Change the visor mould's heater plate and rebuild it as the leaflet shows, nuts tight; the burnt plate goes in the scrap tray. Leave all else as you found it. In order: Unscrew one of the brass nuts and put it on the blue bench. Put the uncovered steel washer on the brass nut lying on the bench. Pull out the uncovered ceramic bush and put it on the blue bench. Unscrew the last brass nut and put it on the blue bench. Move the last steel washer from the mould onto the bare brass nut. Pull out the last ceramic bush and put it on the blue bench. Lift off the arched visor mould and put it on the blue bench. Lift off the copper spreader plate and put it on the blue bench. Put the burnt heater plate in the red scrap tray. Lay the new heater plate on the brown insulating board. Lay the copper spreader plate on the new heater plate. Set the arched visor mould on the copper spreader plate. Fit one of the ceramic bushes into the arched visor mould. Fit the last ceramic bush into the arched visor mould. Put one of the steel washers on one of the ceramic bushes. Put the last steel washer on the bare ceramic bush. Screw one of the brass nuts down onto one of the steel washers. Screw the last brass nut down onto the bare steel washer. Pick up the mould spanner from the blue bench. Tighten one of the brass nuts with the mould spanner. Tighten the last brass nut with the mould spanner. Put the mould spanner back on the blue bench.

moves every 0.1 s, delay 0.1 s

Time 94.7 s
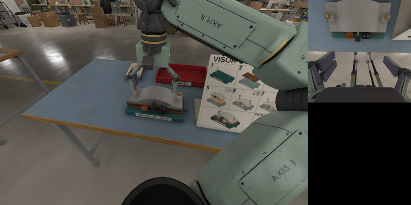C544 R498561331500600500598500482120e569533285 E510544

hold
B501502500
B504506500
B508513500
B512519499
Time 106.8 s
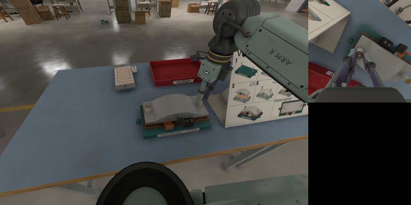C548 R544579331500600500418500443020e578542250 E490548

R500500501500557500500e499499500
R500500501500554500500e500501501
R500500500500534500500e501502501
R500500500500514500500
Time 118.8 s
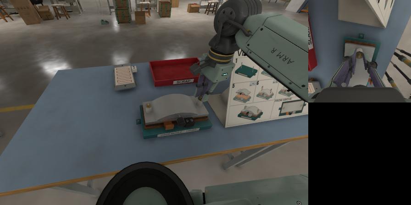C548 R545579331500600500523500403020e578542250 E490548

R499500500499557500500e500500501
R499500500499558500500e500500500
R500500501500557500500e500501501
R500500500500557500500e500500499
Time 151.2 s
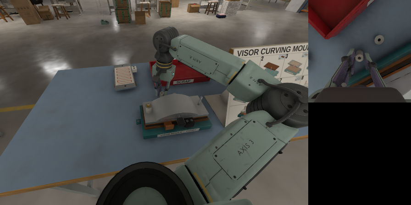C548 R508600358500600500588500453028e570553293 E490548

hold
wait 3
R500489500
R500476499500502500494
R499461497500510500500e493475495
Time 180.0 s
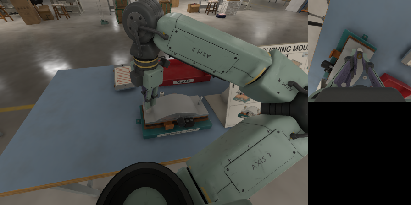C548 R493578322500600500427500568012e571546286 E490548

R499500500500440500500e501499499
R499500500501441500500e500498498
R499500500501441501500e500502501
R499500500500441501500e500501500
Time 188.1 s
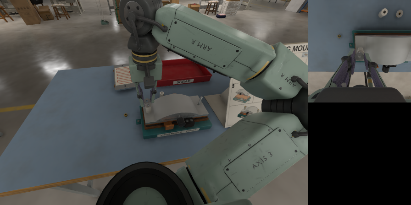C548 R491574322500600500599500517024e570543286 E490548

R458505511e473481526
R454520512
R459531511e476506536
R467543508e483523537
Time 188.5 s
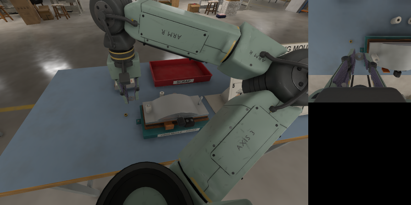C548 R478575326501600500599499517024e560536296 E490548

R476550506
R486550503
R493546501
R498534500
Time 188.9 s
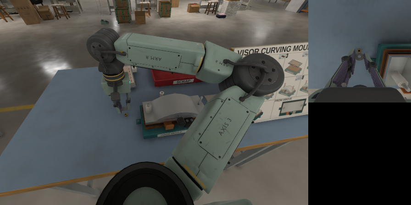C548 R467596329501600500599499517024e554544308 E490548

R500521500
R500509500
hold
R500500500
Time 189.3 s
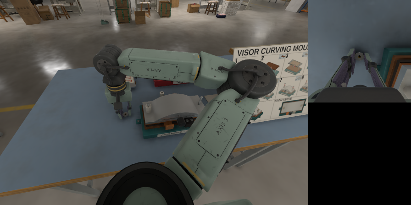C548 R466604329500600500599500517024e555549309 E490548

hold
R500500500500500500510
hold
hold
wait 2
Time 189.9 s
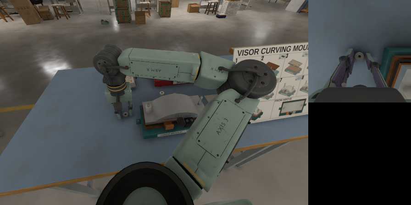C548 R466604329500600500599500517034e555549309 E490548

hold
R500495500
R501487500
R502471500500500500503
R505456499
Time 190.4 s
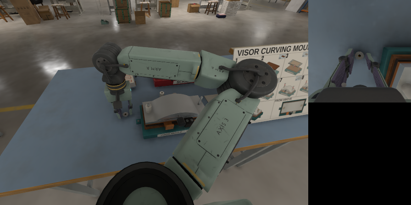C548 R467602329500600500599500517034e555548309 E490548

R511448497e503480486
R520447495e508482480
R533453492e517490474
R542465489e524501471
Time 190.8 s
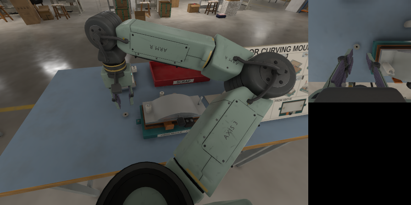C548 R471582328500600500599500517037e556541303 E490548

R547480488e529509468
R545495488e528514468
R533513491e523508468
R518527495e516506476
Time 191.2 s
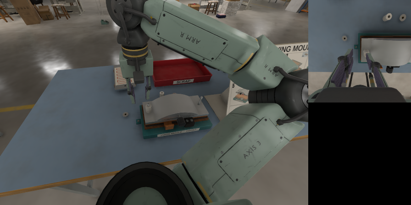C548 R488572323499600501599501517037e567544291 E490548

R507529498e509505487
R502523500
R501513500
R500505500
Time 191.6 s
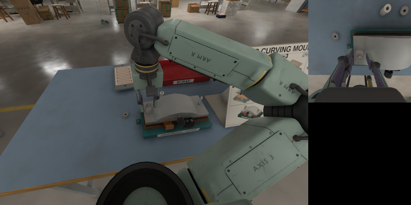C548 R493582322500600500599500517037e572546284 E490548

hold
R500499500500500500473
hold
R500500500
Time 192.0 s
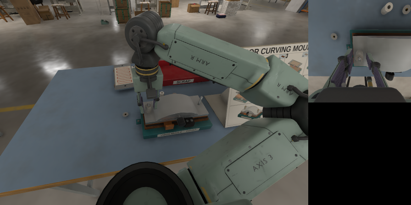C548 R493584322500600500599500517036e572547284 E490548

hold
hold
hold
hold
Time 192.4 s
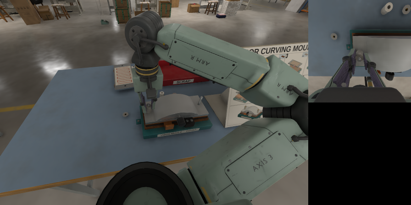C548 R493584322500600500599500517020e572547285 E490548

hold
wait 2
R500490500
R500478500
R500466500
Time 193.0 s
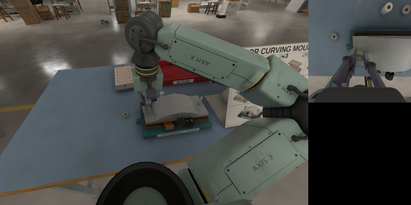C548 R493584322500600500599500517020e572547285 E490548

R499462500
R493468499e489480502
R484477496e486478504
R468492493e481478511
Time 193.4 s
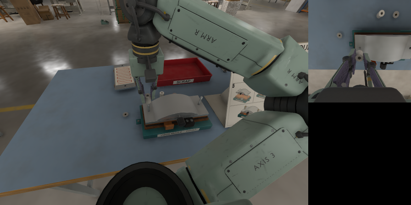C548 R492569322500600500599500517020e569540285 E490548

R456506491e477480518
R454522490e478495529
R459534491e481508535
R468546492e487517533
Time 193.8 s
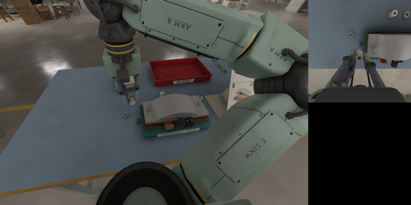C548 R477569319501600500599499517020e560533292 E490548

R477552495e491529533
R487552497e497532525
R493550498
R498535499
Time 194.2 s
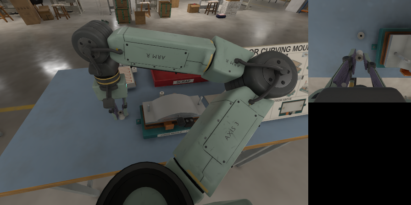C548 R467587316500600500599500517020e555542305 E490548

R499521499
R500509500
hold
hold
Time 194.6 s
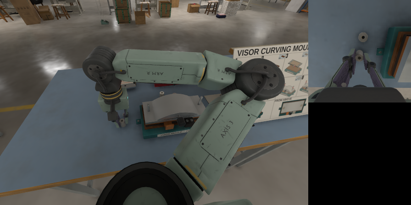C548 R466600316500600500599500517020e556547307 E490548

hold
R500500500500500500510
hold
hold
hold
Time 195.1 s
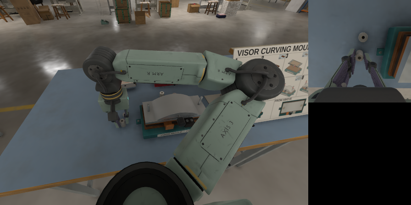C548 R466600316500600500599500517027e556547307 E490548

hold
hold
R500489500
R501476500500501500540
R504461501500505500540
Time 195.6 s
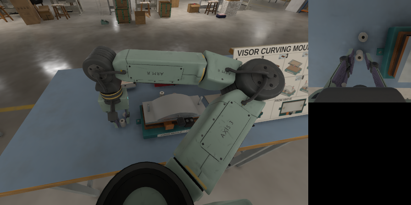C548 R466599316500600500599500517030e556546307 E490548

R510453502500510500540
R521452505500523500540e510475471
R532459507499536499540e517474459
R541471509499547499540e522482454
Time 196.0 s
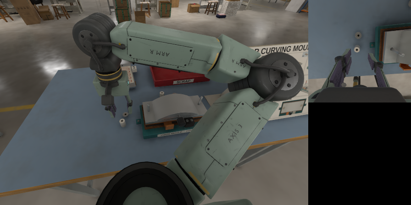C548 R470581317499600501600501502051e558539300 E490548

R546484509499552500540e524499461
R548494510500554500534e526513469
R548498510500554499500e523513470
R544500509500551499500e518508469
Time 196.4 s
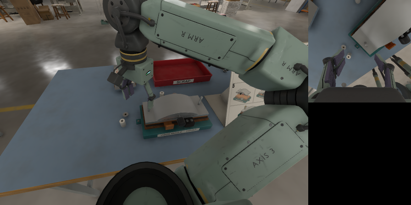C548 R488573321499600500577501437087e568537284 E490548

R540500508500545499500e514505471
R529500506500532500500e508502479
R518501504500521500500
R508501502500510499500
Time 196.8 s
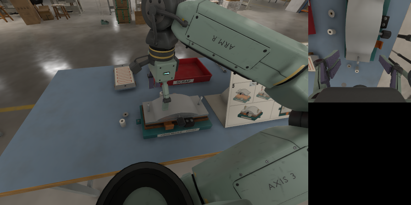C548 R504573324499600500526500403103e574540273 E490548

R503500501
hold
R500500500500500500500
hold
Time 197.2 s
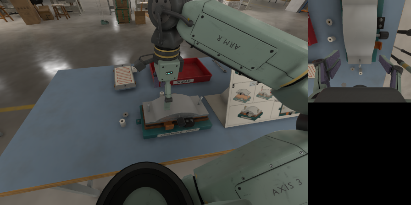C548 R506573324500600500517500401103e574539271 E490548

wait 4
R506503501
R514507503
R525513504
R531517505
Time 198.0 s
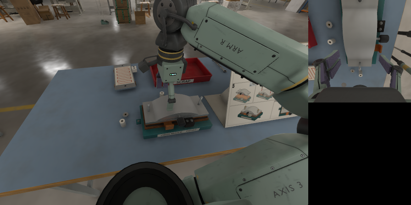C548 R510575325500600500517500401103e575541270 E490548

R526521504
R515522503e505507487
R505518501e501496488
R501513500e499492490
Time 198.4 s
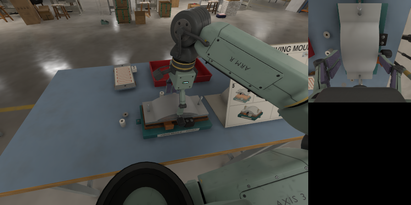C548 R519583326500600500517500401103e579548265 E490548

R500507500e499495495
hold
R500500500
R500500500500500500485
hold
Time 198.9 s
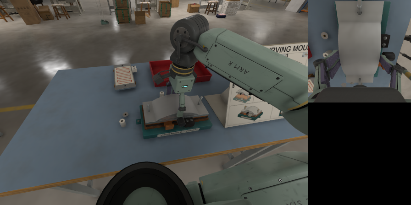C548 R519586326500600500517500401103e579546262 E490548

hold
hold
hold
hold
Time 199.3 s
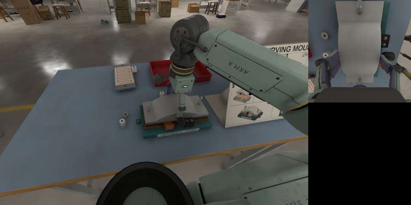C548 R519586326500600500517500401100e579546262 E490548

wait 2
R500493500
R500484500
R500473500
R500465500
R500458500
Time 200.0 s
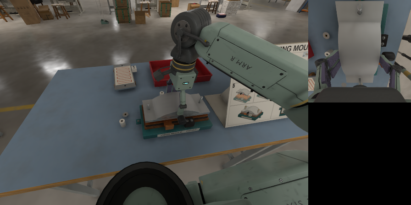C548 R519583326500600499517499401100e578544262 E490548

R499459499e494489507
R494465497e496497513
R486476495e496499516
R471485490e494497520
